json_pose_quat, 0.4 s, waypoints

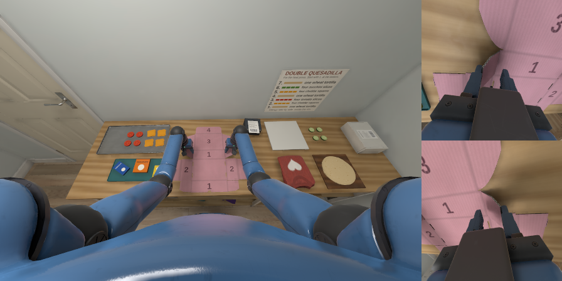R 568 -131 55, 0 16 -99, 2 -99 -16, 41. L 563 149 55, 1 -16 -99, 1 -99 16, 41. Base. Head 0 57. Camera 99 0 909, 54 0 -84, 0 -100 0
{"right": {"position": [0.568, -0.131, 0.055], "rotation": [0.081, -0.997, -0.008, 0.001], "gripper": 0.041}, "left": {"position": [0.563, 0.149, 0.055], "rotation": [0.079, 0.997, 0.007, 0.002], "gripper": 0.041}, "base": [0.000, 0.000, 0.000], "head": [-0.002, 0.996]}

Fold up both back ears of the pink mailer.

{"right": {"position": [0.568, -0.096, 0.070], "rotation": [0.124, -0.992, -0.008, 0.001], "gripper": 0.052}, "left": {"position": [0.564, 0.115, 0.070], "rotation": [0.124, 0.992, 0.008, 0.002], "gripper": 0.040}}
